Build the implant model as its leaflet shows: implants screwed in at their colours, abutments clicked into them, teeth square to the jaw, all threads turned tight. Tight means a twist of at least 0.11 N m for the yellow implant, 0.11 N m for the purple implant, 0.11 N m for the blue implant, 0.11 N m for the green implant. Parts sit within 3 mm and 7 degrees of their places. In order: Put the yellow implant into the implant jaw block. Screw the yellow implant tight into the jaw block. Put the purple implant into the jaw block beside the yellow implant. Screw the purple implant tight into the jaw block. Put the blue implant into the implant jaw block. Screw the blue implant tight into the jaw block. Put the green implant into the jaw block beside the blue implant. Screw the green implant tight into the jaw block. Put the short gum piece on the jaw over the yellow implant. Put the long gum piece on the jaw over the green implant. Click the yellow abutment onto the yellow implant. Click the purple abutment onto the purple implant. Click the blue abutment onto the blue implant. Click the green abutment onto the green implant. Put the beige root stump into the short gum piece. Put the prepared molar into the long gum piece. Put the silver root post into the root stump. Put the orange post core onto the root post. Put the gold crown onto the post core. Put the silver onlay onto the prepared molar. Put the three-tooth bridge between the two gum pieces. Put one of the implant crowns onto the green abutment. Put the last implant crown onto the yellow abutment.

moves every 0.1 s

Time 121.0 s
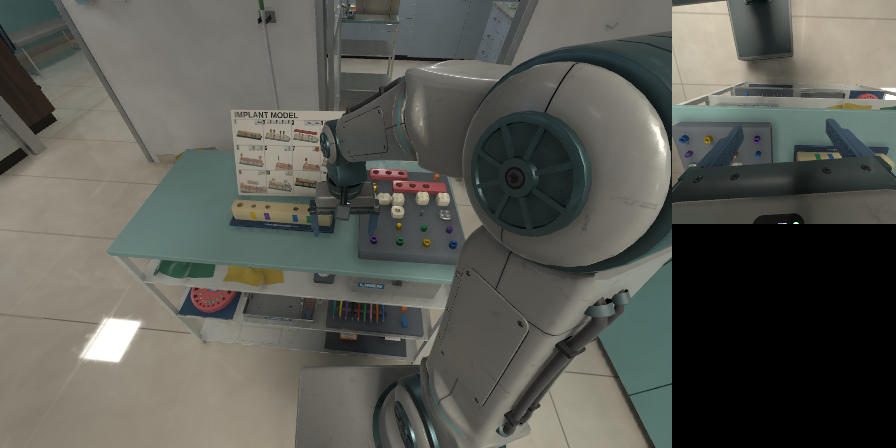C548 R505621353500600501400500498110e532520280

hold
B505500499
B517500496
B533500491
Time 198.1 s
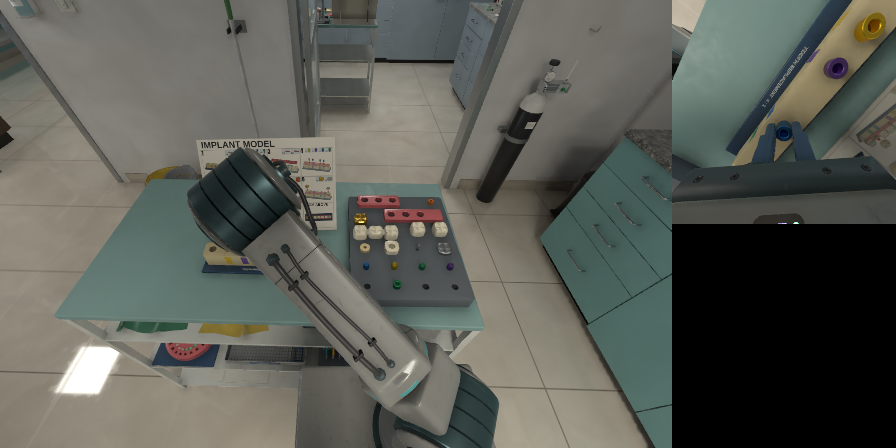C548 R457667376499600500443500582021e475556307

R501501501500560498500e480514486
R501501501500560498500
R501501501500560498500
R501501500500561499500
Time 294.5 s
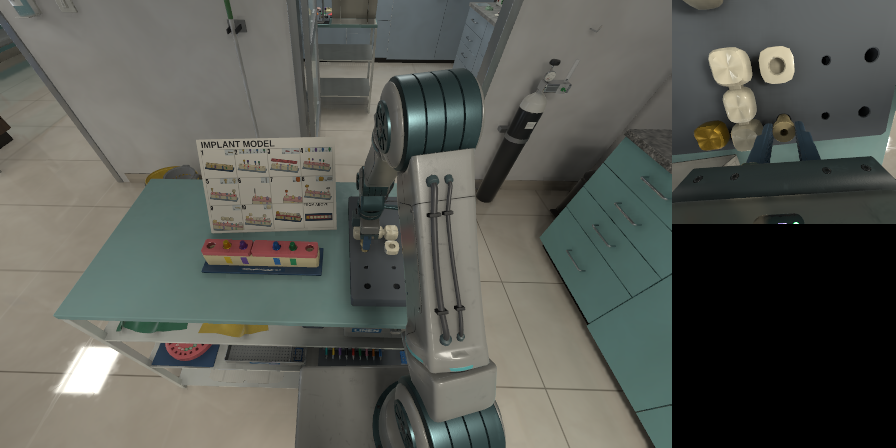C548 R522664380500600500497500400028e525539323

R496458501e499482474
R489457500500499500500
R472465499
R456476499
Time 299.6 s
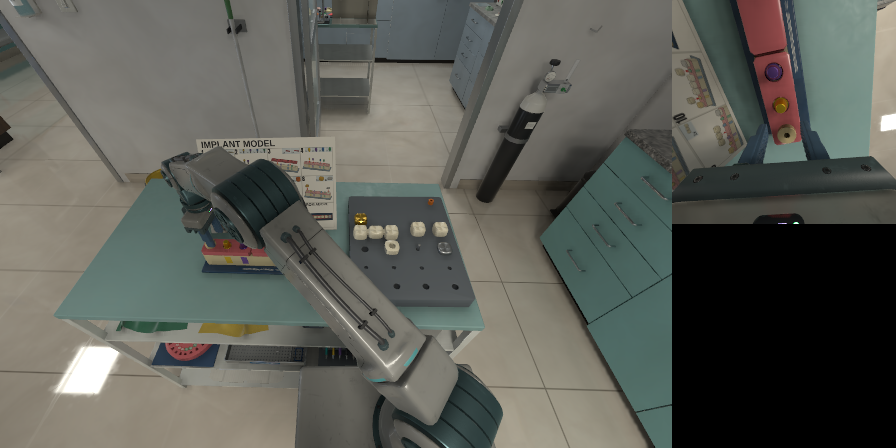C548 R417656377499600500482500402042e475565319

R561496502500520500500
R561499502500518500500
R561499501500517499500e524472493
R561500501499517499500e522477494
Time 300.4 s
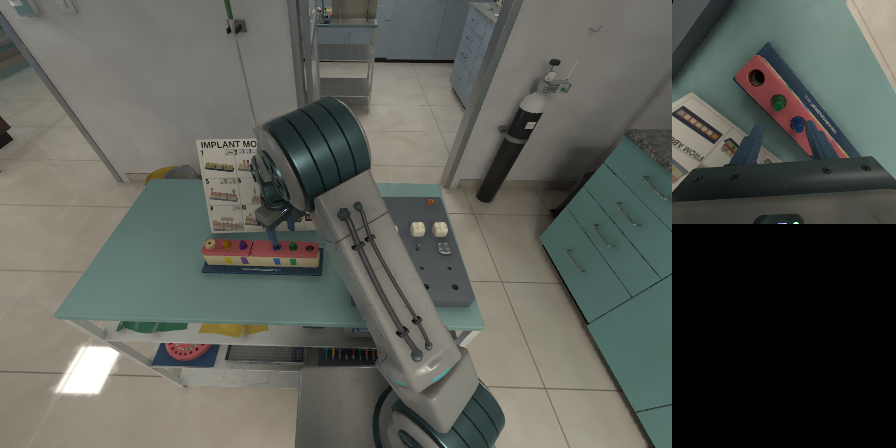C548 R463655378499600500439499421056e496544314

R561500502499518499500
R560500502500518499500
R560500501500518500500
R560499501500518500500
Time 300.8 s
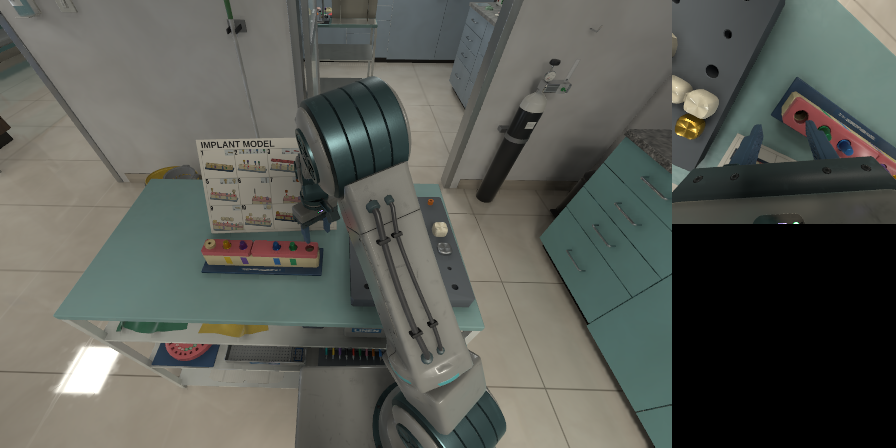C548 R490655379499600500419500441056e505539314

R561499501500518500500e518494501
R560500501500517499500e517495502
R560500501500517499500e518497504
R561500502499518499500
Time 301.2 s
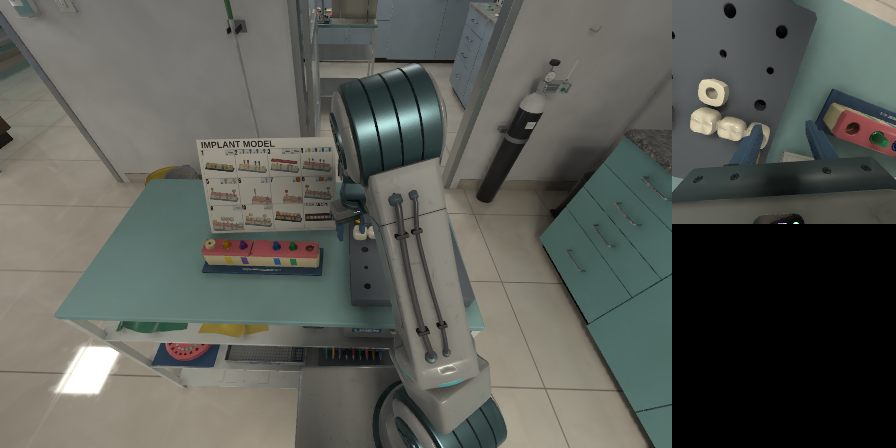C548 R514655379500600500407500462056e513536315

R561501502500518500500
R557506501500519500500
R551513500500519500500
R536520501500517499500
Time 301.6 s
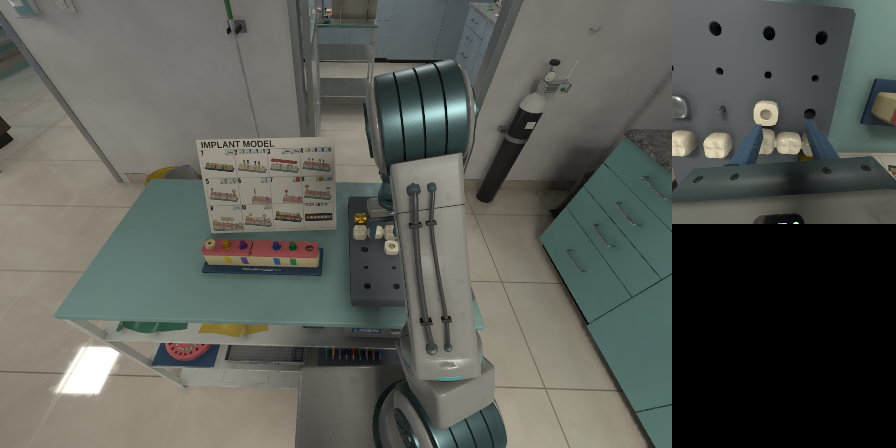C548 R537657380499600500401499488056e521537319

R521523501500513499500
R508517500
hold
R500501500500500500500
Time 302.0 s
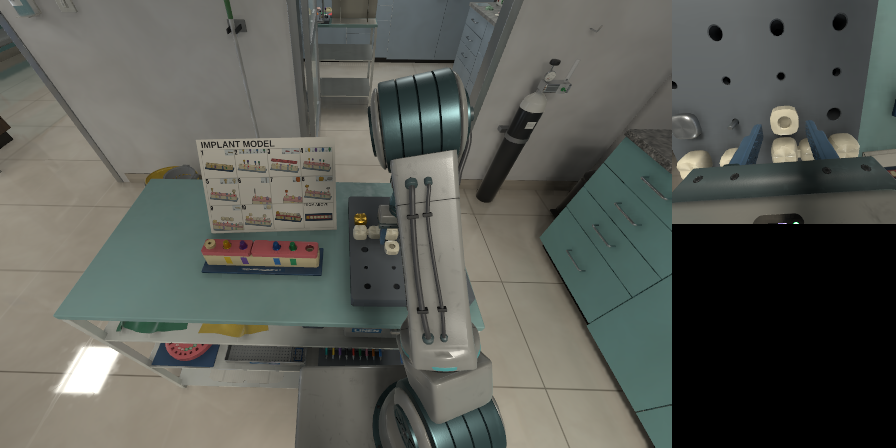C548 R543664380500600500400500499056e522540324

R500499500
hold
R500504500
R500512500500501500500
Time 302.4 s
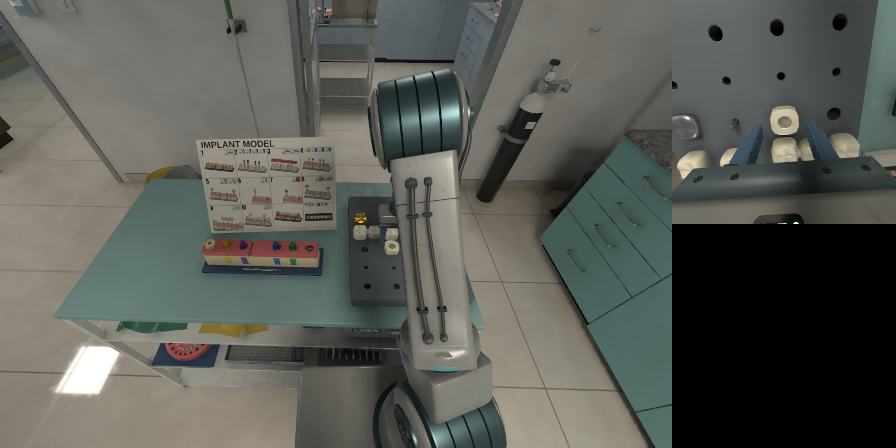C548 R543664380500600500400500500056e522541324

R499518500
R500520500
R500516499
R500509500
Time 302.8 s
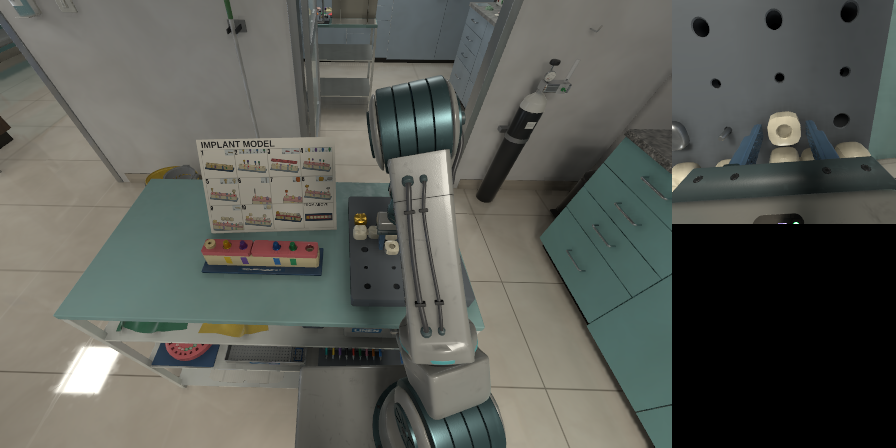C548 R542671380500600500400500500056e523544328

R500503500
hold
R500500500500500500460
R500500500500500500460
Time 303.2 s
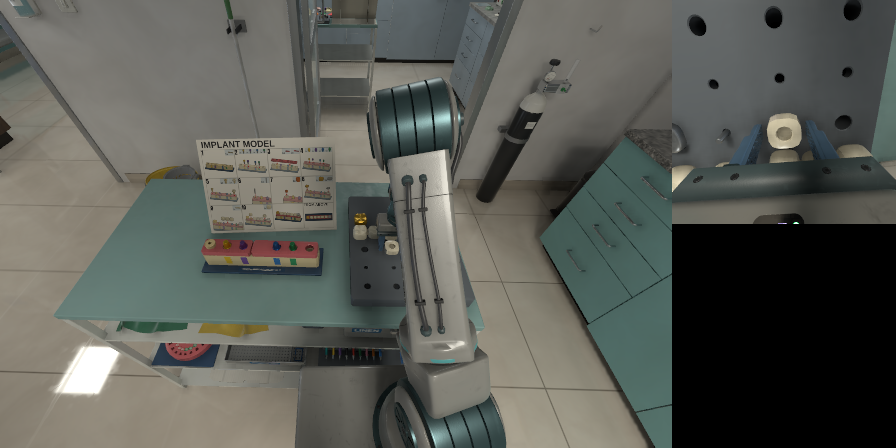C548 R542672380500600500400500500045e523545329

R500500500500500500460
R500500500500500500490
R500500500500500500490
R500500500500500500490
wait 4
R500487500
R500474500
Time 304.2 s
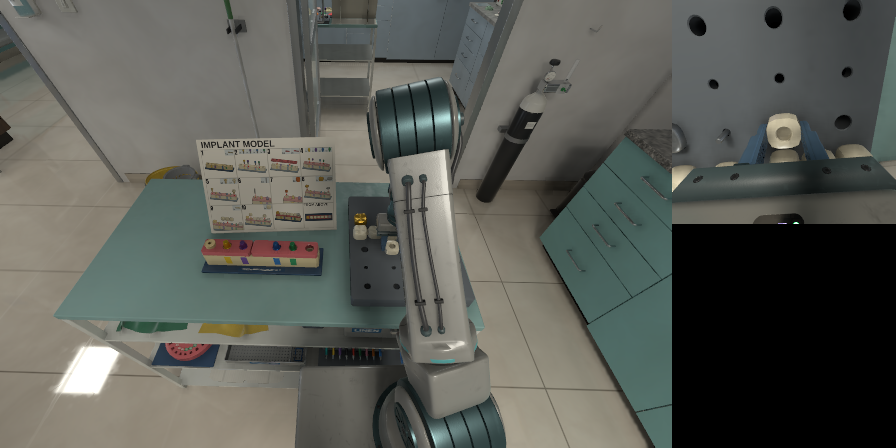C548 R542671380500600500400500500041e523544328

R500464500
R500461500e496483477
R498459500500497500500
R491458500500492500500
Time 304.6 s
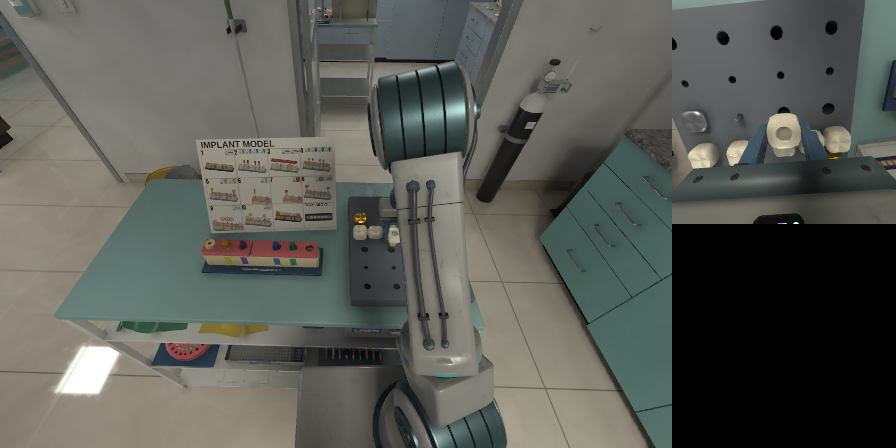C548 R542656380500600500400500499041e522537319

R476464498500479500500
R460473497500468500500
R448485495500462500500
R444494495500462500500
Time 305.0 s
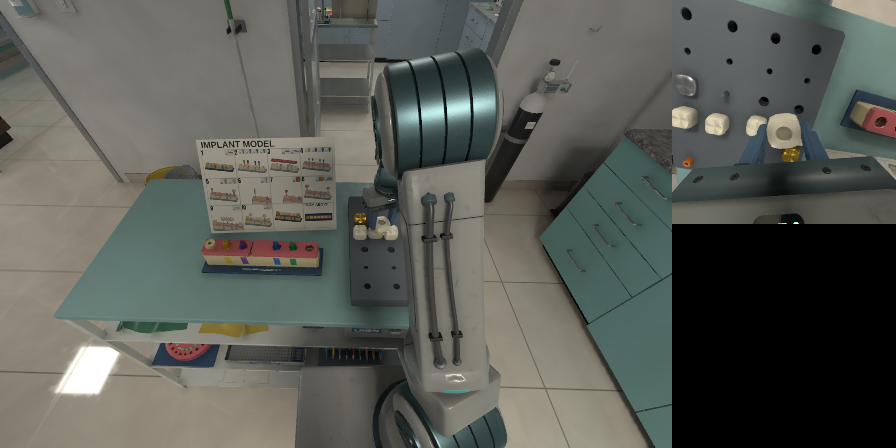C548 R528644379500600500407500463041e521531310

R443499496500462500500
R442500496500463501500
R442500496500463501500
R443500495500463501500e484504500
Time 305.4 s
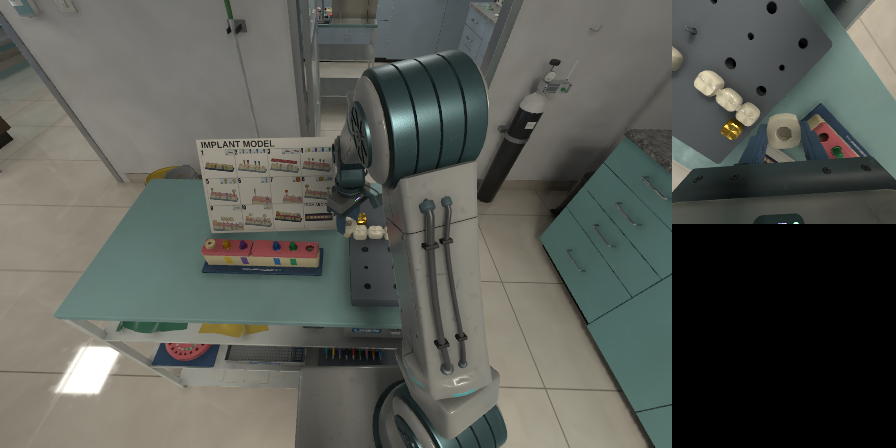C548 R508644377500600500433500426041e517532308

R444501495500461500500
R446503495500460500500
R457506497500466501500
R471509498500476501500
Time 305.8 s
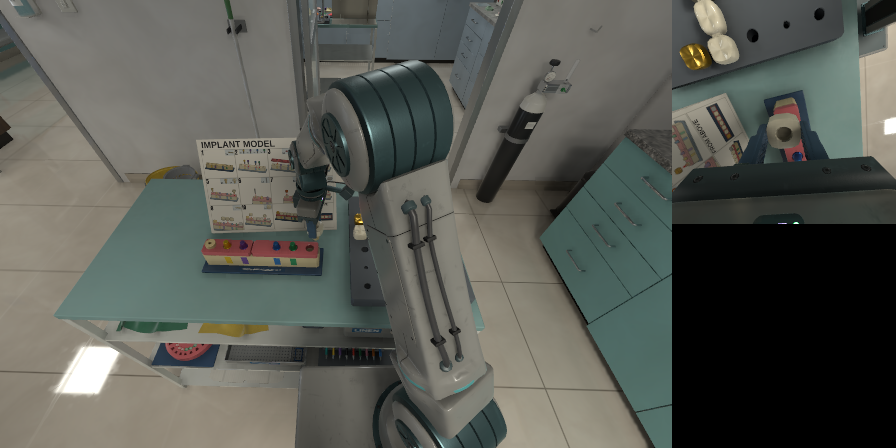C548 R484645375500600500486500401041e511534310

R486507499500488501500
R494503499
R499500500500499500500
hold
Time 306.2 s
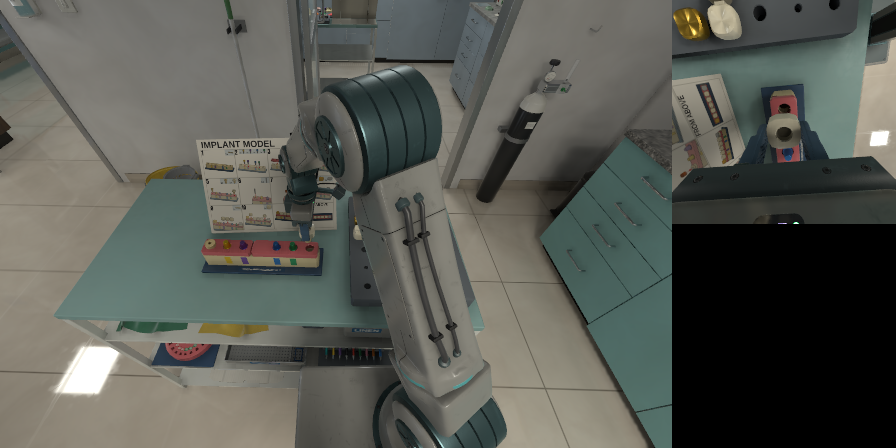C548 R480647375500600500497500400041e509535311

hold
R502507500
R503515500
R502520500
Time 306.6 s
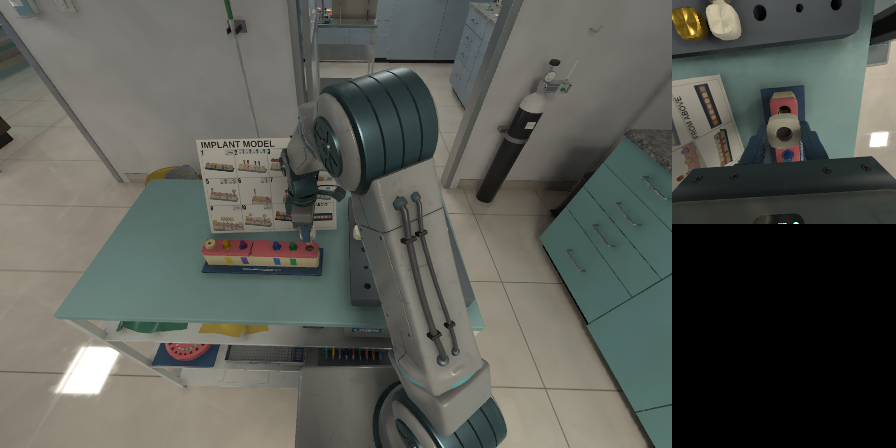C548 R481649375500600500498500400041e509536313

R500519500
R500518499
R501518500
R501518500
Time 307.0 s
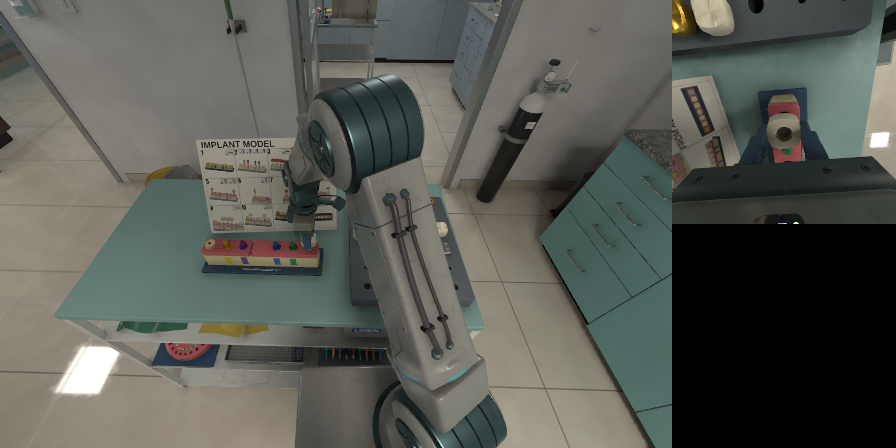C548 R481657375500600500498500400041e507539316

R501517500
R500514500
R500510500
R500505500
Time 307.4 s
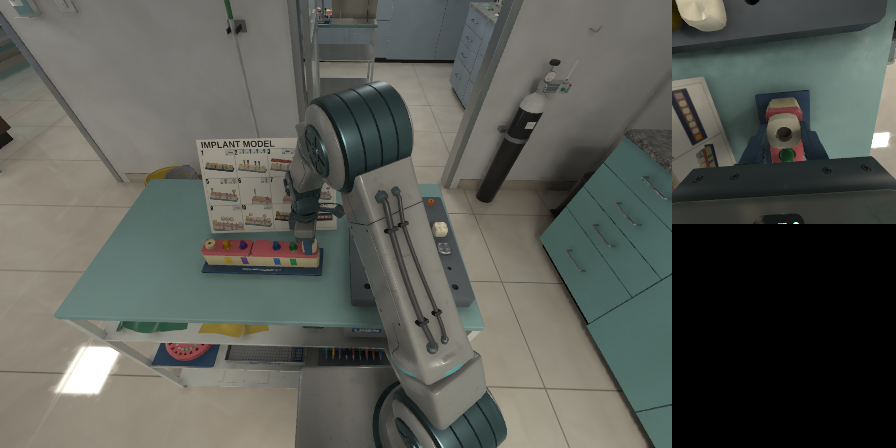C548 R481663375500600500497500400041e506542319

hold
hold
R500501500500500500513
hold
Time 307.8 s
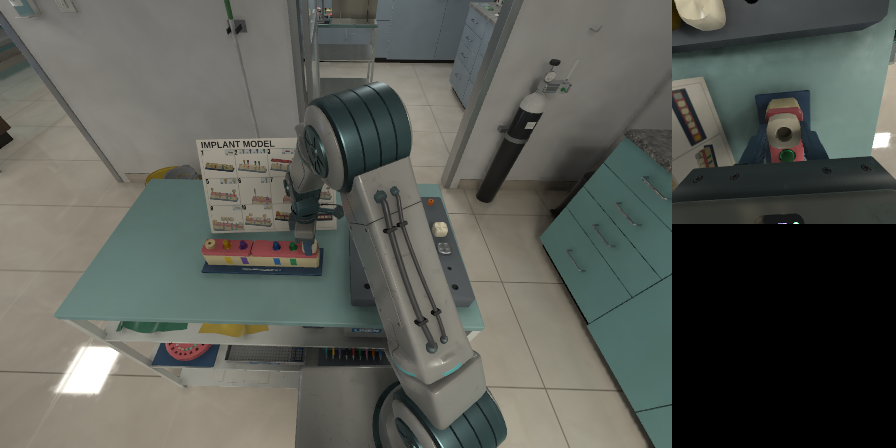C548 R481664375500600500497500400041e505542319

hold
hold
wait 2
R502487500
R507476500
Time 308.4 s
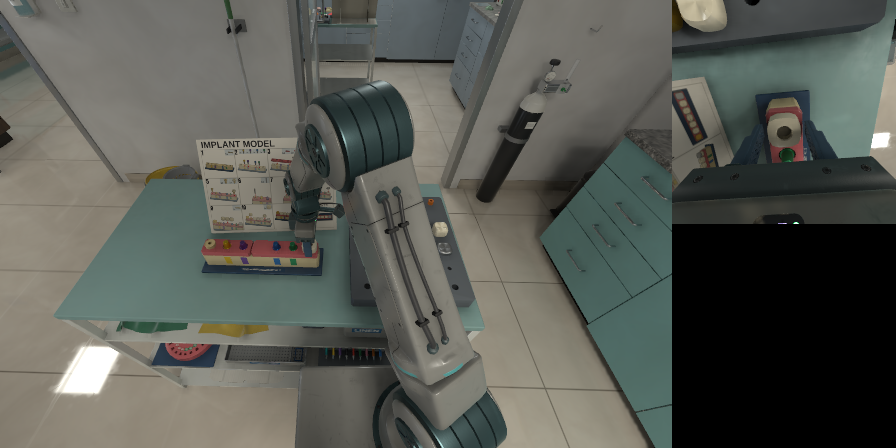C548 R481661375500600500497500400054e506542318

R524474501
R542484502
R555493504e524490496
R558497504
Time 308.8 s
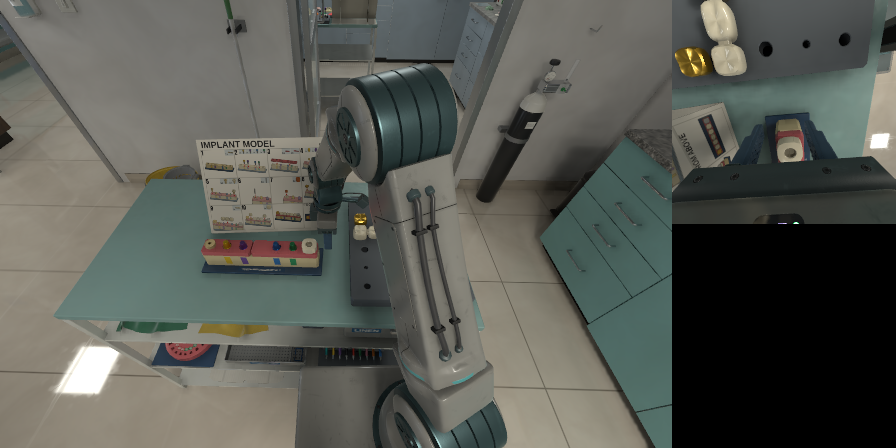C548 R498655376500600500497500400054e514536315

R558499503
R559500503500500500468
R559500503
R558500503
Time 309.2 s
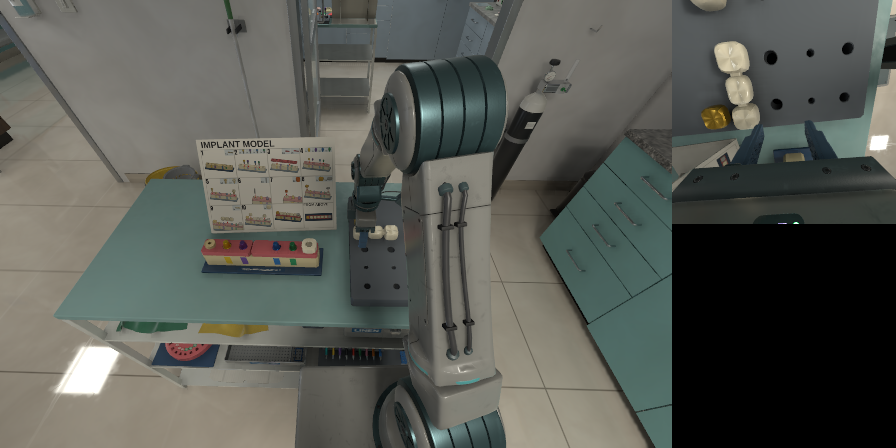C548 R521655377500600500498500400054e525534315

R558500503
R558500503
R559500504
R557502504e522503506
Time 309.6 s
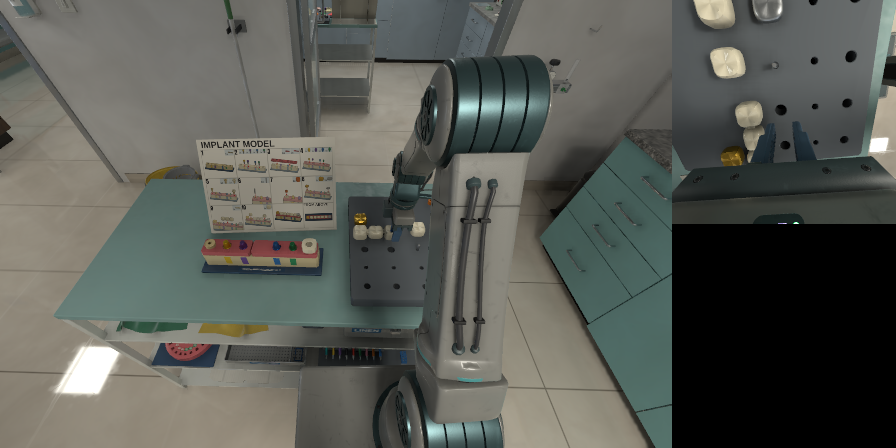C548 R545655379500600500498500400022e535534317

R554508503e521507510
R548514503e520510513
R533521501e517512516
R518524501e511512516
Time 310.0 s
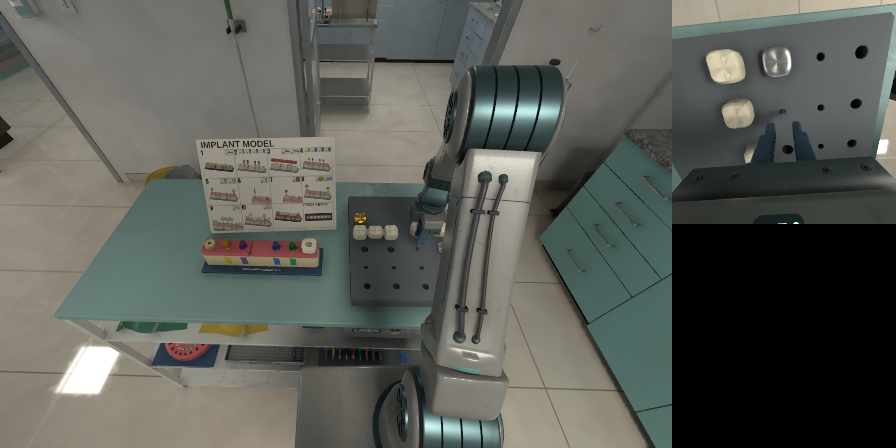C548 R561660379500600500497500400022e543538322

R506517500e505508511
Re501504504
hold
hold
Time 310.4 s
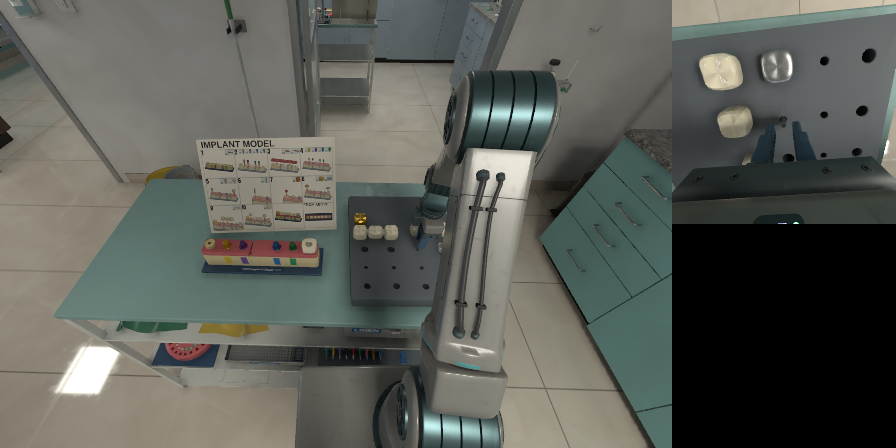C548 R563664379500600500498500400022e544540324

hold
R500506500
R500511500
R500514500
R500512501
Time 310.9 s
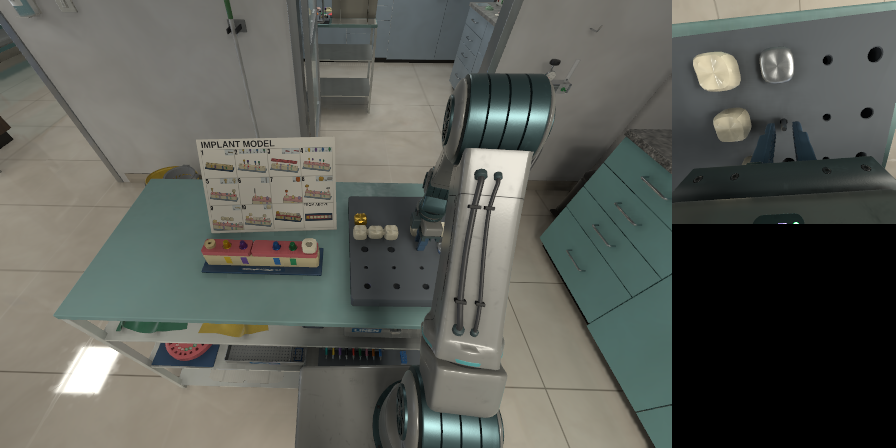C548 R563667379500600500498500400022e545541326

R500508500
hold
hold
hold
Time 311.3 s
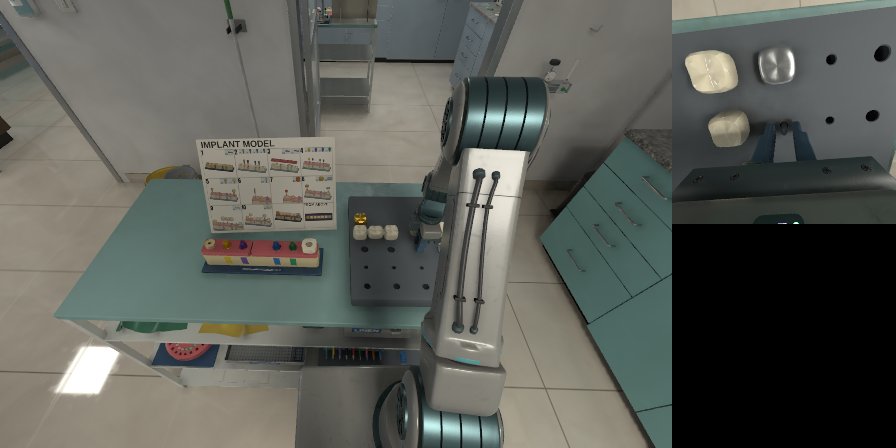C548 R563670380500600500498500400022e545542328

R501500500501500501478
hold
R500500500500500500500
hold
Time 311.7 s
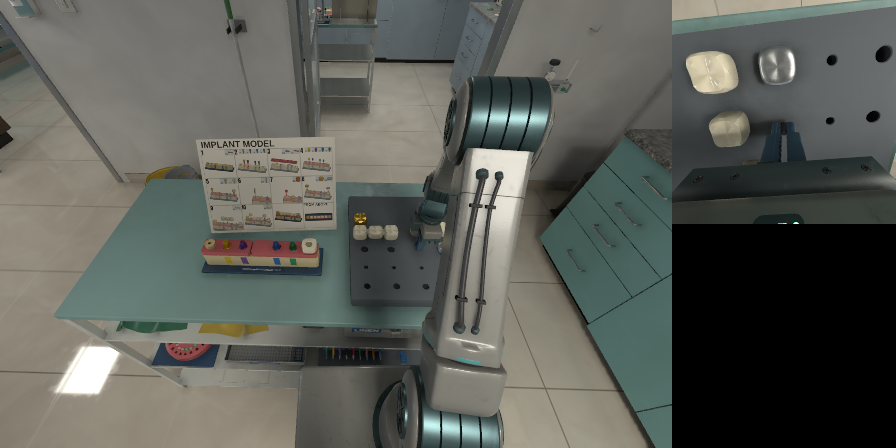C548 R563670380499600501498501400006e546542327

hold
hold
R501488500
R500474500
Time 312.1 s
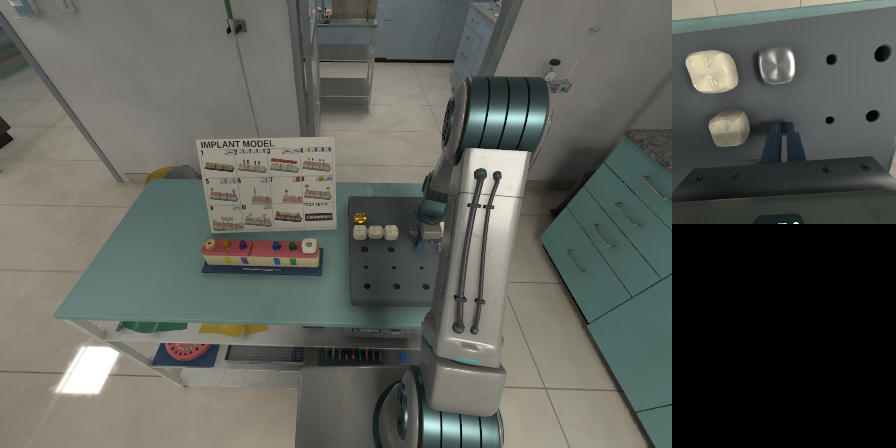C548 R563669379500600500498500400006e545542327

R497460500
R491455499
R477457500
R463465500
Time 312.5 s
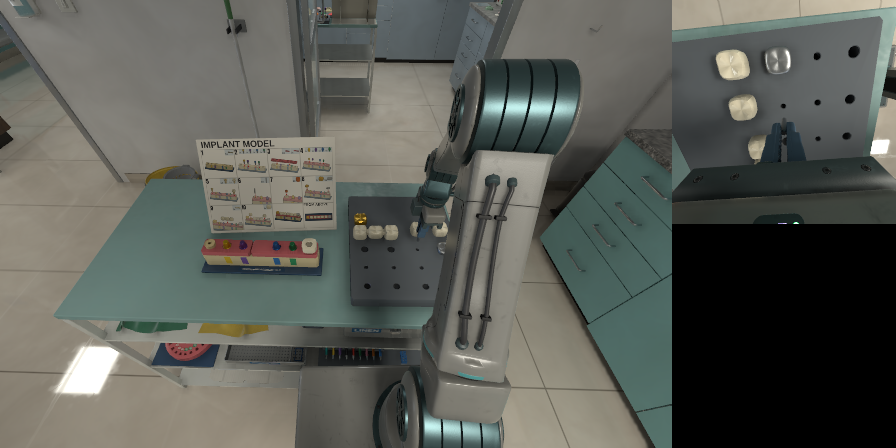C548 R560654379500600500497500400006e542534317

R450480499
R445492499e475495492
R443499499
R442500499
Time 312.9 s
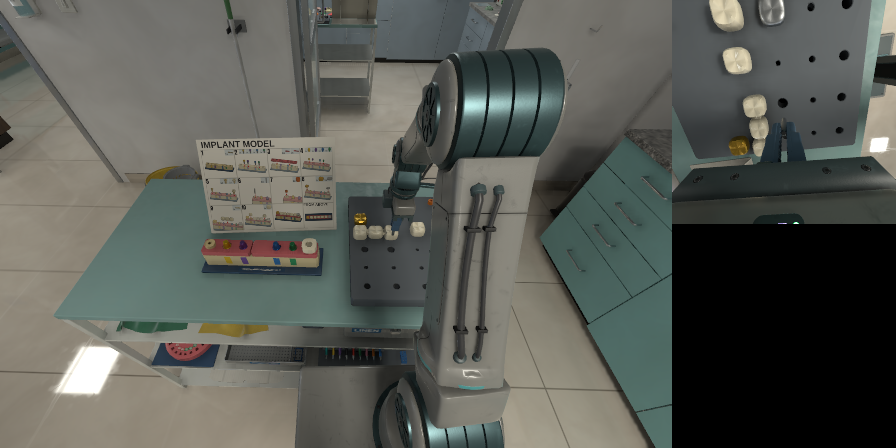C548 R538647379500600500498500400006e533531312

R442500498
R443500499
R443500499
R443500499
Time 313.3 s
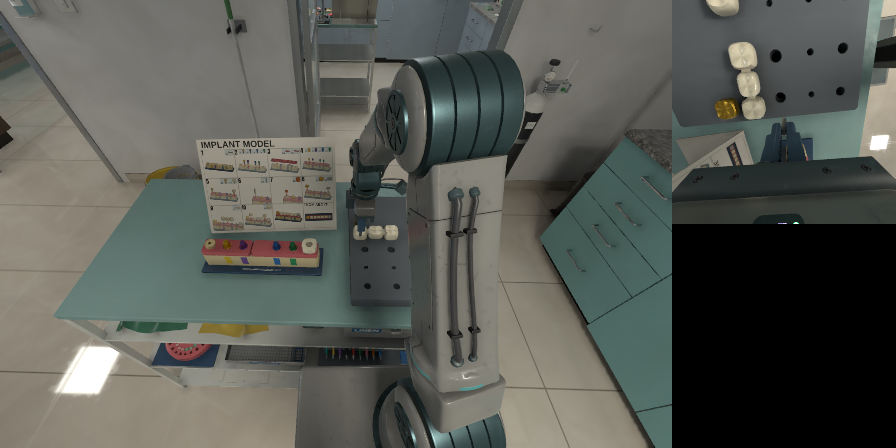C548 R515647379500600500497500400006e524532312

R443500499
R443500499
R443500499
R442500499
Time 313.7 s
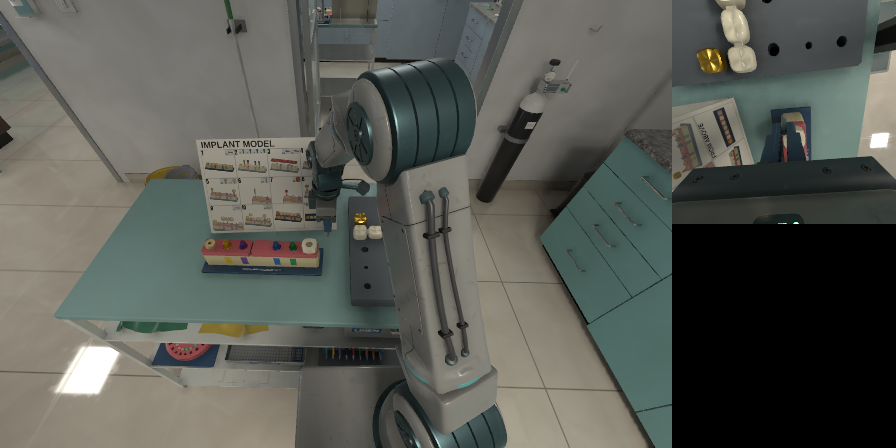C548 R492647378500600500497500400006e515534313

R442500499e471511503
R443500499
R443500499500500500500
R443500499
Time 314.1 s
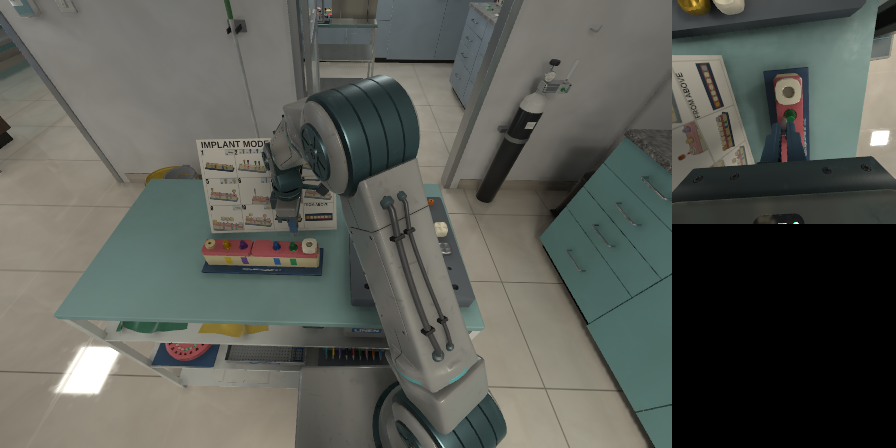C548 R469647378500600500497500400006e504539314

R443500499
R442500500
R443500500
R443501499
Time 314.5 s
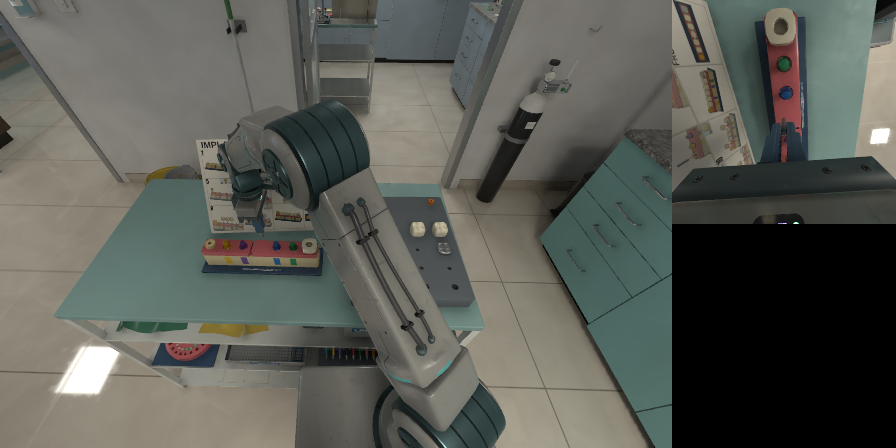C548 R448647378500600500497500400006e493547316

R443500499
R443500499
R444501499
R447503499
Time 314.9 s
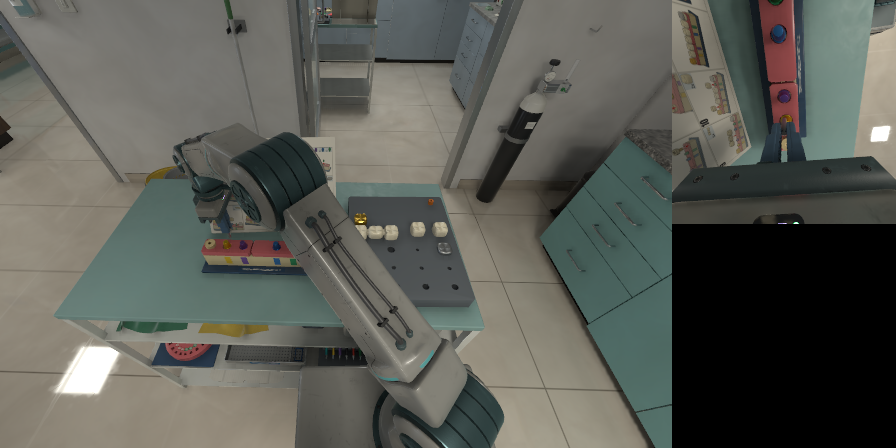C548 R423647377500600500497500400006e481558318

R457507500
R469510500
R485508500
hold
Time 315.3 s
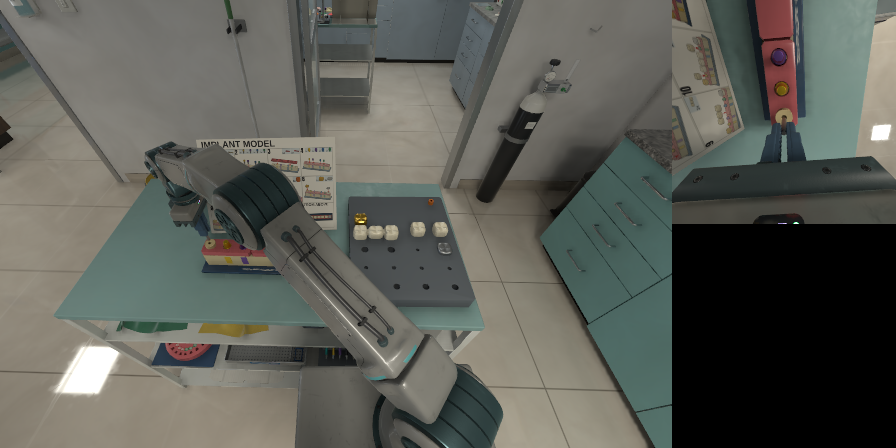C548 R410650377500600500497500400006e473570320

R500499500
hold
hold
R500502501
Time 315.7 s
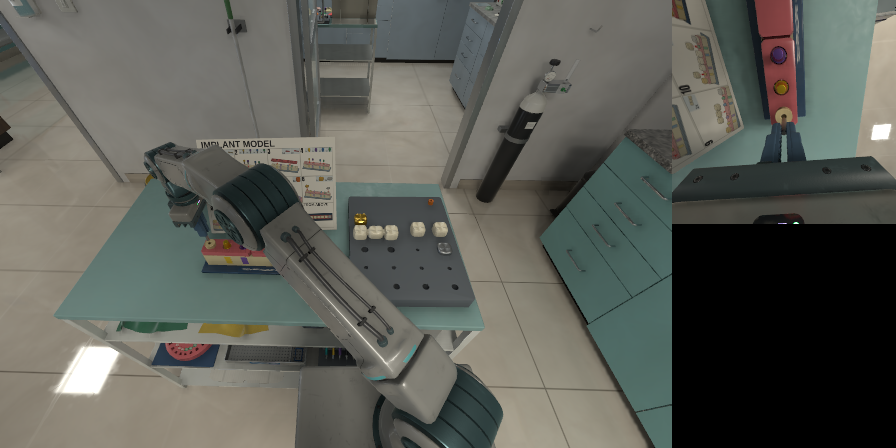C548 R409650377499600500497500400006e473570320

R500505501
R500511501
R500516500
R500519500e494508499
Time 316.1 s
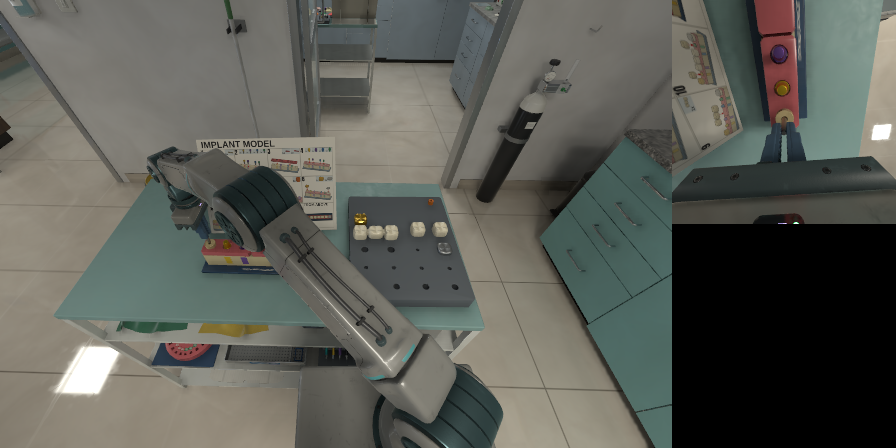C548 R409654377500600500497500400006e472571321

R500518500e495507499
R500515500
R501511500
R501506500
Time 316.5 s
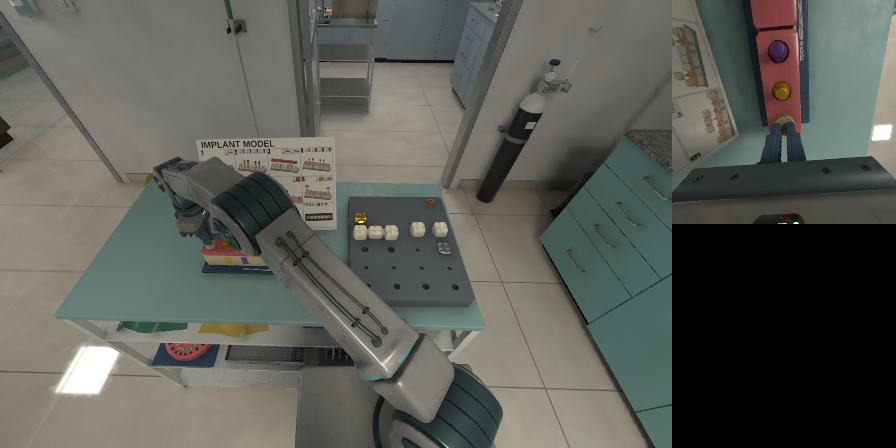C548 R409660377500600500497500400006e471574321

R500502500
hold
hold
R500501500500500500513
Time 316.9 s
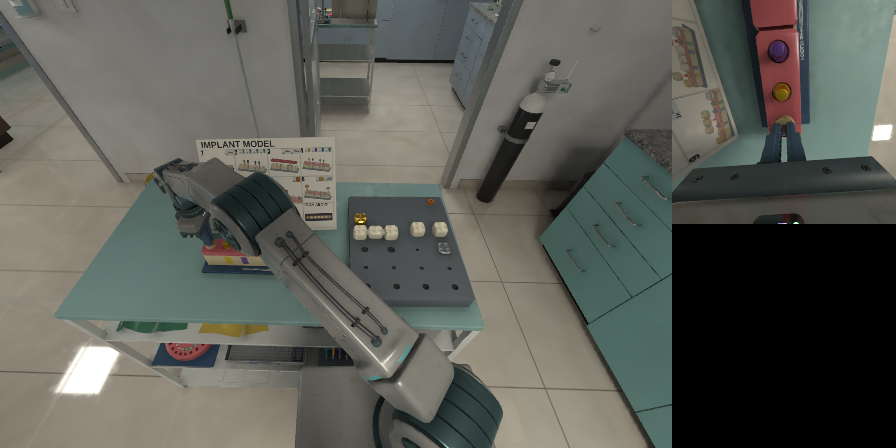C548 R409661377500600500497500400006e471574321

hold
hold
hold
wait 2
R504487501
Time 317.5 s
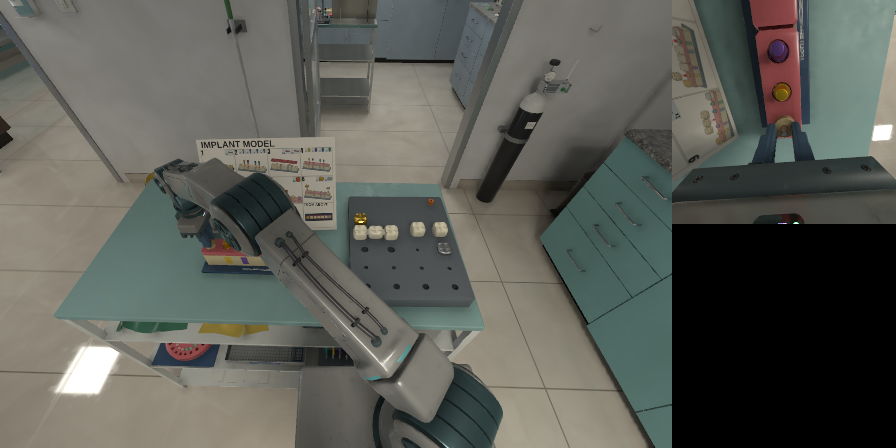C548 R409661377500600500497500400019e471574321

R511477503
R529476509
R546487514
R557494517
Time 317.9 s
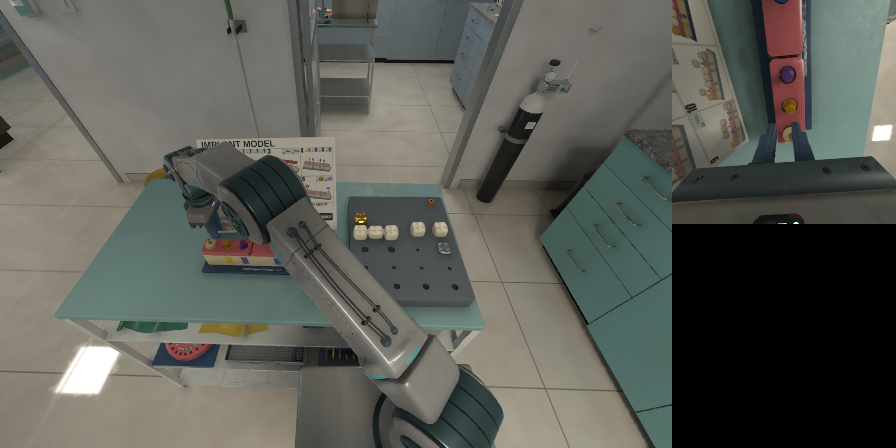C548 R419654380500600500497500400019e477565321

R559498517
R559499517
R558500517
R558499518
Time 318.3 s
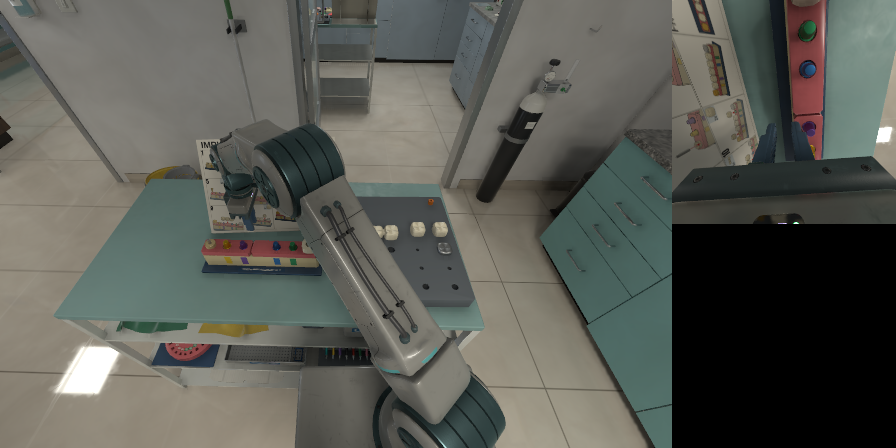C548 R442653387499600500497500400019e490556324

R559499517
R559500518e526488505
R559500517500500500512
R558500518
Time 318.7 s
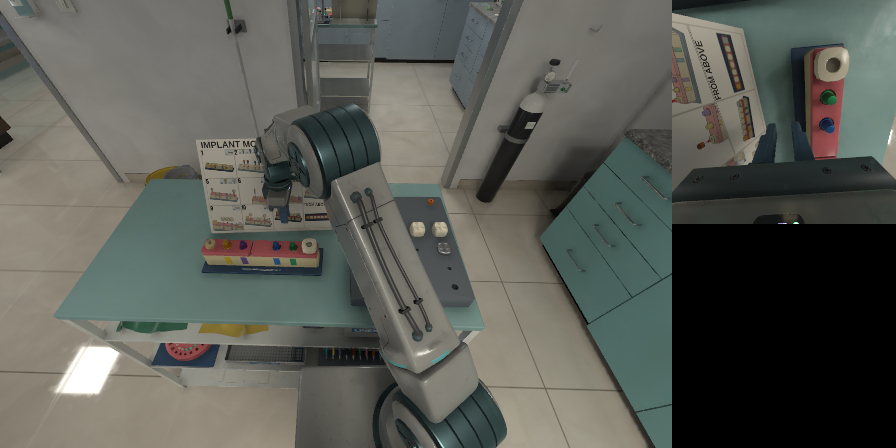C548 R466653394499600500498500400019e501550326

R558500517
R558500518
R558499517
R559500517
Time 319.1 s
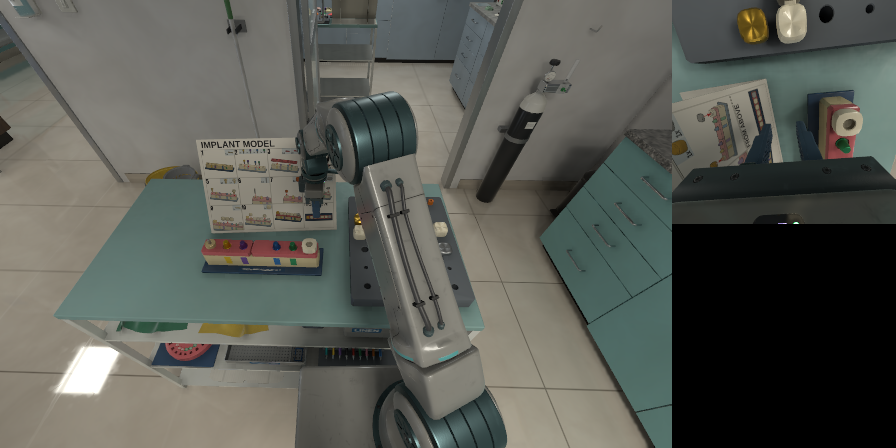C548 R489653401499600500498500400031e512548330

R559500517
R558500518
R558500518e523504510
R558500518
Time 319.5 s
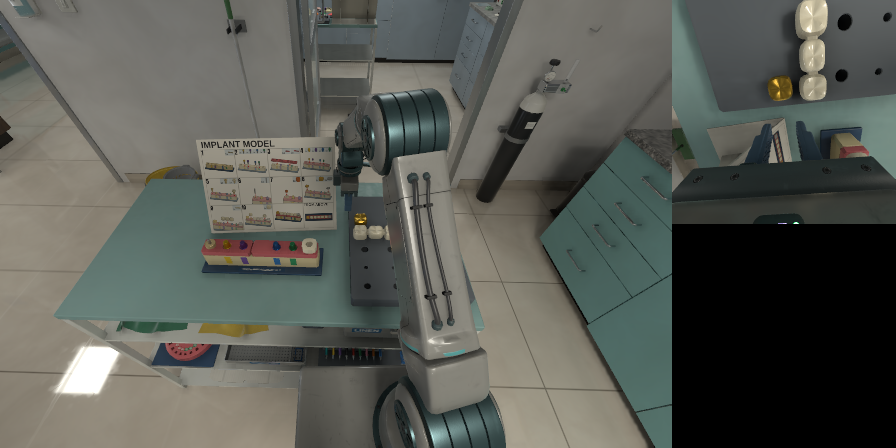C548 R512653408500600500498500400031e523549334

R558500517
R558500518
R559500517
R558500518
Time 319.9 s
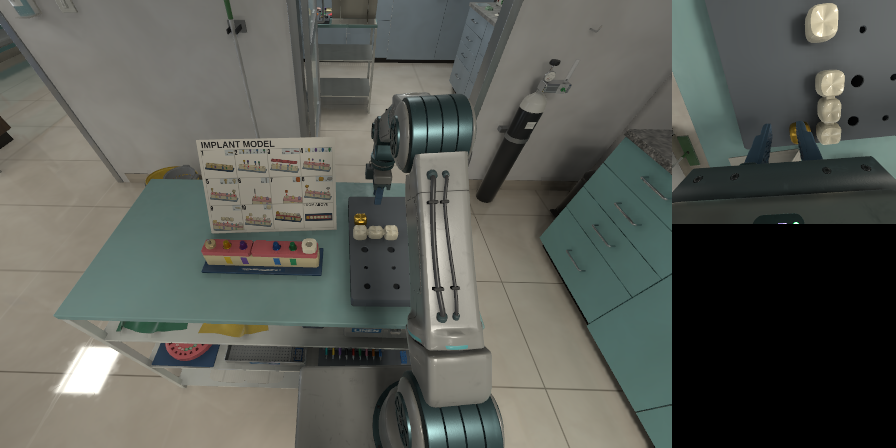C548 R536653415500600500498500400031e534553338

R558500518
R558500518
R559500518
R559501518
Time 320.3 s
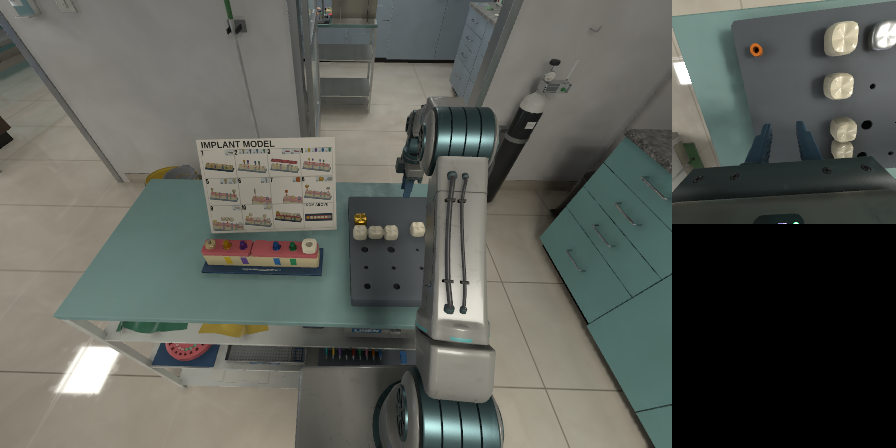C548 R559653422500600500498500400031e545559343

R557505517
R550515515
R540525512
R525531508
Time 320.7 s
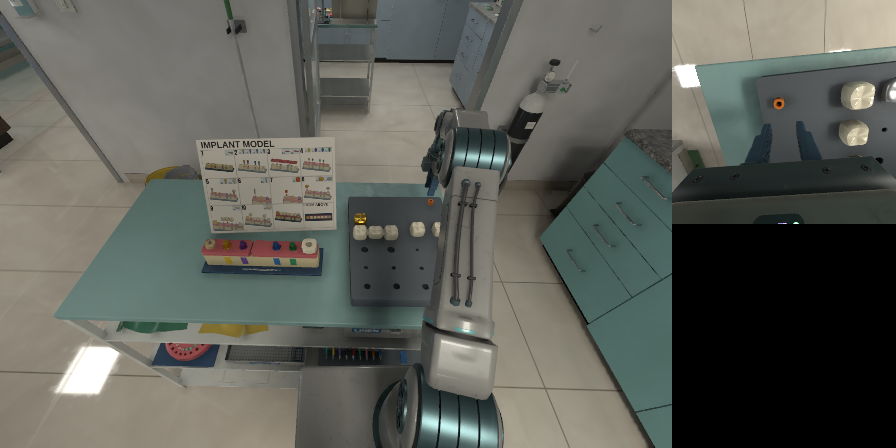C548 R579658428500600499498499400031e556571348

R512530504
R503519501
hold
hold
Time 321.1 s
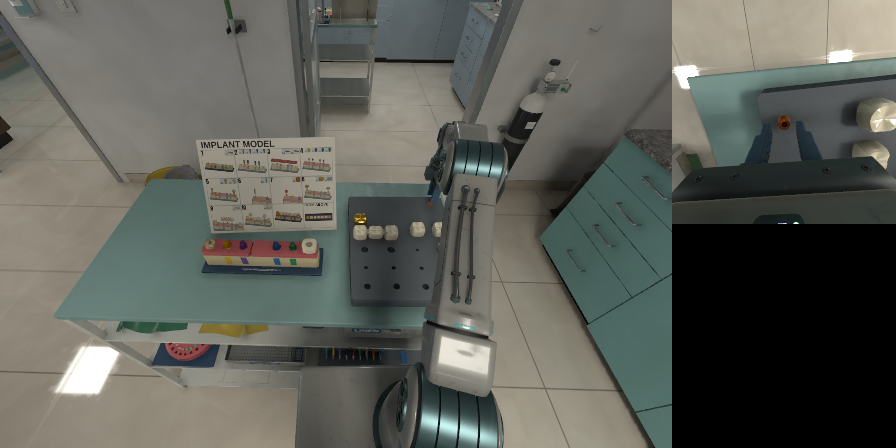C548 R583667429500600500498500400031e559577350

hold
hold
R500505500e498503502
R501511500e498506503
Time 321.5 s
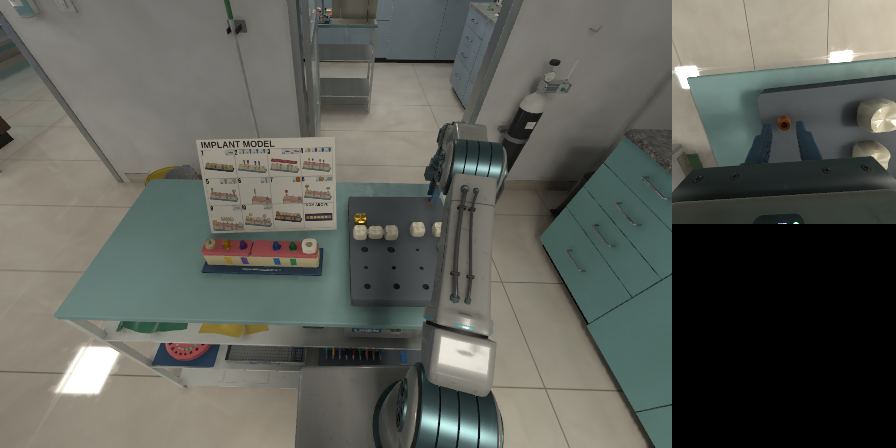C548 R583667429500600500498500400031e559577351

R501514500500500501500e499507502
R501512500
R500508499
R499505500
